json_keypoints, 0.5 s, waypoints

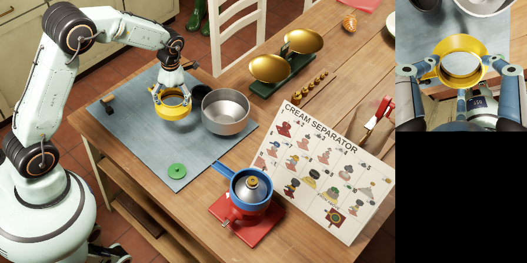R 481 -65 207, 1 0 -100, -81 -59 -1, 87, tips 0 -52 146, 43 25 147, -45 26 147. Base. Camera -224 -810 1303, 46 41 -78, 66 -75 0
{"arm": {"points": [480.1, -65.1, 327.0, 524.1, -33.4, 207.4, 438.1, -96.4, 206.6], "thumb": [0.0, -52.2, 146.5], "index": [42.6, 25.0, 146.7], "middle": [-45.2, 26.1, 146.7]}, "base": [0.0, 0.0, 0.000]}

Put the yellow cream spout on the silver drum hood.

{"arm": {"points": [439.8, -251.7, 375.7, 476.7, -224.9, 255.7, 403.3, -279.5, 255.8], "thumb": [0.0, -34.0, 144.4], "index": [21.6, 12.1, 142.6], "middle": [-22.2, 11.1, 141.7]}}
